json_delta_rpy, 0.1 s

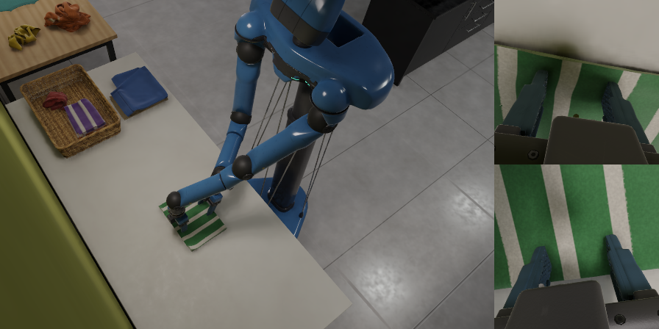R 460 11 826, 37 0 -93, 1 -100 0, 60. L 601 12 822, -3 0 -100, 1 -100 0, 60. Base. Camera 964 761 2554, -39 -40 -83, -79 61 8

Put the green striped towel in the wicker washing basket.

{"right": {"position": {"x": 0.0, "y": -0.1, "z": -2.8}}, "left": {"position": {"x": -0.4, "y": 0.0, "z": -2.5}, "rotation": {"roll": 0.2, "pitch": -0.4, "yaw": 0.1}}}
